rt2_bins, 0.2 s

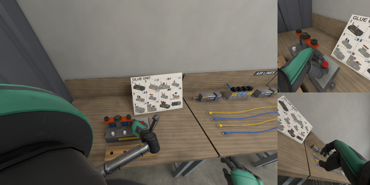R 365 -168 184, 70 11 -71, 65 31 69, 19, tips 15 30 124, 24 64 125, 6 64 125, -10 40 66, -22 39 59. L 390 239 102, 68 13 -72, 17 -99 -2, 10, tips 16 -30 124, 16 -65 125, 6 -45 63, -10 -43 56, -22 -42 51. Base. Head 34 40. Camera 73 48 667, 63 44 -64, 56 -83 0

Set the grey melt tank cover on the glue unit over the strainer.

0 128 128 128 128 128 128 203 128 128 128 128 128 128 128 128 128 128 128 128 128 128 128 128 128 126 128 129 129 255 128 128 128 128 128 128 128 128 128 128 128 128 128 128 128 128 128 128 128 128
